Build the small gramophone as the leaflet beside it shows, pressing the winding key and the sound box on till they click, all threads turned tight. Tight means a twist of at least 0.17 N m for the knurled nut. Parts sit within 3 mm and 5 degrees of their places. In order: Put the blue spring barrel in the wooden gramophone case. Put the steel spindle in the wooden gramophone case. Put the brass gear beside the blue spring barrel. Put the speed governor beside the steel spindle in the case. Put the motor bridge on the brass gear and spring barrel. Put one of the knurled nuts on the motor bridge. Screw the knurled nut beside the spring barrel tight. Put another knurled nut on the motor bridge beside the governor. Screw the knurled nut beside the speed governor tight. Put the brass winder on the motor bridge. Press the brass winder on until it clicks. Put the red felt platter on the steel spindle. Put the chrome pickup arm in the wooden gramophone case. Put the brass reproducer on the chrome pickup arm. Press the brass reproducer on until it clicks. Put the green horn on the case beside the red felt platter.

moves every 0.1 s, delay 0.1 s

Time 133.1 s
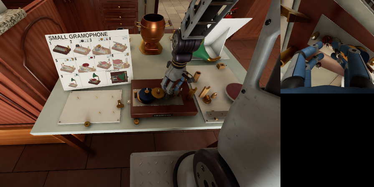C553 R543614350500600500419500441020t519482646i518518646m482518647r482482647e546473297 E497553

R500486500t500498500i500502500m500502500r500498500
R502474499500501500500t500494500i500505500m500506500r500494500
R506464497500504500500t500491500i500509500m500509500r500491500
R518462494500513500500t500489500i500511500m500511500r500489500
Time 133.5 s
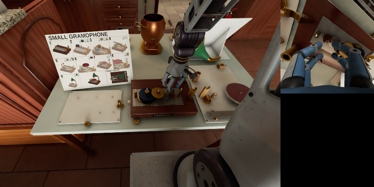C553 R544604349500600501418500443030t519477646i518522646m482523647r482478647e548469288 E497553

R530467490499522500500r500491500
R538478487499528500500m500505500
R542489486500532500500
R547496484499532500500
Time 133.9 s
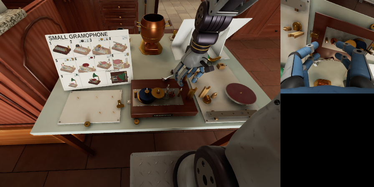C553 R559593344499600501402499479045t519469646i518531647m482530647r482469647e552465276 E497553

R550499483499531499500
R550500483499530499500
R550500483500530499500
R551500483500530499500
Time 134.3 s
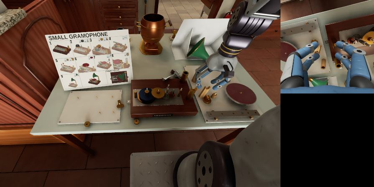C553 R578593337499600500402499520046t519469646i518531647m482531647r482469647e556465273 E497553

R551501483499529499500
R550503484499530499500
R549506484500531499500
R545514485500533499500
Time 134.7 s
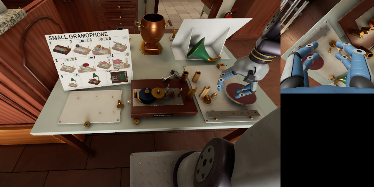C553 R603594329499600500425499566046t519469646i518531647m482531647r482469647e565466273 E497553

R540524487499534499500
R530536490499533499500
R521544493499532499500
R514546495500529499500
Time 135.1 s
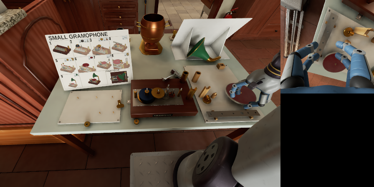C553 R617609324499600500466500594046t519469646i518531647m482531647r482469647e578471282 E497553

R510543496500525499500
R506532497500518500500
R503520499500511500500
R501508500500505499500
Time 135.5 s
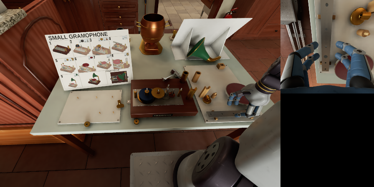C553 R620623323499600500494500600046t519469646i518531647m482531647r482469647e588478291 E497553

R500502500
R500500500500500500500
hold
hold
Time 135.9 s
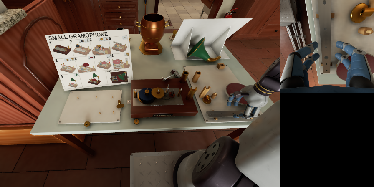C553 R620624323500600500495500600046t519469646i518531647m482531647r482469647e589478291 E497553

R500503499
R501506498
R501512498500501500500
R501515498
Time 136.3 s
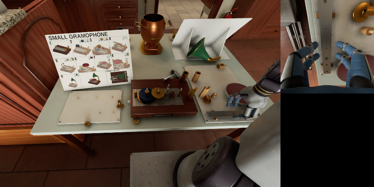C553 R620626322500600500496500600046t519469646i518531647m482531647r482469647e591480292 E497553

R500513499
R500509499
hold
hold
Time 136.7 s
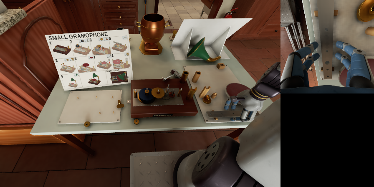C553 R620631322500600500496500600046t519469646i518531647m482531647r482469647e593482295 E497553

hold
Rt500503500i500497500m500496500r500504500
Rt500505500i500495500m500495500r500505500
Rm500495500r500505500
Rt500505500i500495500m500495500r500505500
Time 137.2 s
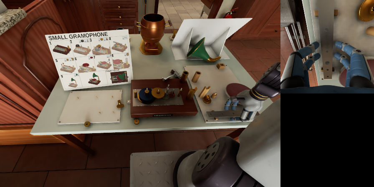C553 R620631322500600500496500600038t519473646i518527646m482527647r482473647e593482295 E497553

Rt500504500i500495500m500495500r500505500
Rt500504500i500495500m500495500r500505500
Rt500504500i500495500m500495500r500505500
Rt500499500i500499500m500499500r500501500
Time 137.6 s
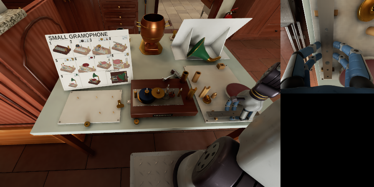C553 R621631322500600500496500600030t519477647i518523647m482522647r482477647e593482295 E497553

Rt500510497i500486495m500485495r500515495
Rt500521491i500471487m500470486r500530486
Rt500528486i500461479m500460478r500540478
Rt500527487m500462479
Ri500463480r500538480
hold
Rm500462479
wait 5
R501499500
hold
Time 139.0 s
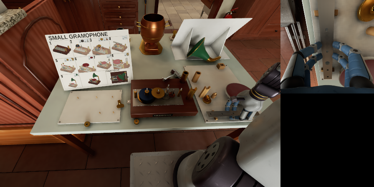C553 R620631322500600500496500600025t519479645i518521646m482521646r482479646e593482295 E497553

hold
hold
R500493500
R499485500
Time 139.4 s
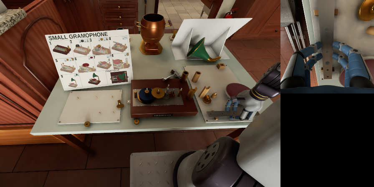C553 R621631322500600500496500600025t519479645i518521646m482521646r482479646e593482295 E497553

R498475501
R497466501
R494457502
R489453503
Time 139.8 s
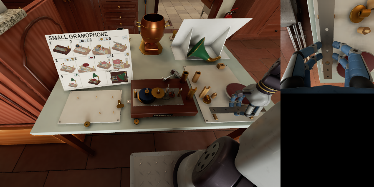C553 R620619322500600500496500600025t519479645i518521646m482521646r482479646e587476289 E497553

R484452504
R480453505
R470461507
R461471509
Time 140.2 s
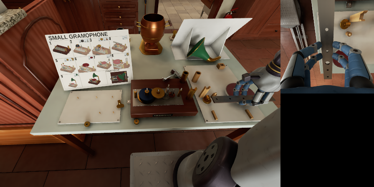C553 R612598324500600500496500600025t519479645i518521646m482521646r482479646e572468276 E497553

R455483511
R452492512
R450497512
R449499512
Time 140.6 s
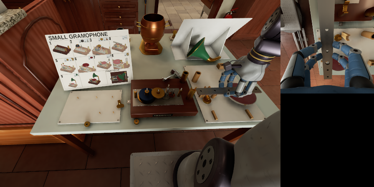C553 R592592329500600500496500600025t519479645i518521646m482521646r482479646e560464269 E497553

R450500512
R450500512
R449500512
R449500512500500500500
